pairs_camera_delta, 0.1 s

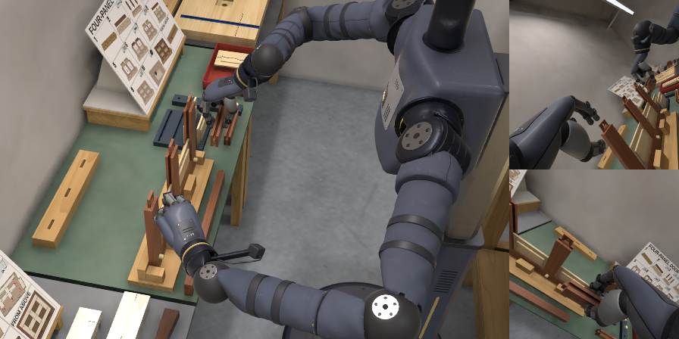R -88 -116 1598, -6 70 71, -98 -17 9, 15, tips 15 31 125, 24 60 126, 6 61 125, -10 42 56, -22 42 51. L -159 98 1320, -37 3 93, 28 96 9, 35, tips 15 -22 125, 24 -72 126, 6 -72 125, -9 -40 66, -21 -39 60. Camera 2125, 5 -70 -71

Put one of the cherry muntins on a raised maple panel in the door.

R: position x=-15 y=+1 z=-53 grip=-15 thumb thumb_x=+2 thumb_y=+12 thumb_z=-3 index index_x=-1 index_y=-7 index_z=-2 middle middle_x=+0 middle_y=-4 middle_z=-1 ring ring_x=+0 ring_y=+1 ring_z=+0 little little_x=+1 little_y=-1 little_z=+0 | L: position x=+0 y=+0 z=+0 thumb thumb_x=+0 thumb_y=+0 thumb_z=+0 index index_x=+0 index_y=+1 index_z=+0 middle middle_x=+0 middle_y=+1 middle_z=+0 ring ring_x=+0 ring_y=+0 ring_z=+0 little little_x=+0 little_y=+0 little_z=+0
